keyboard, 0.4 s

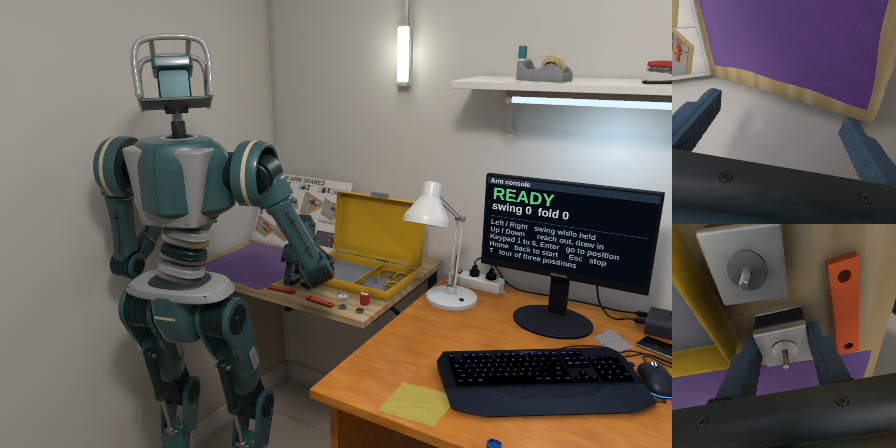R -166 784 1847, -22 97 14, -53 1 -85, 42. L -501 667 2015, 27 82 50, -64 54 -55, 110. Base. Camera 813, -1 31 95, 100 2 0

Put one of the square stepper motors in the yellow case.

R> d9 r44 w1 e2 x12
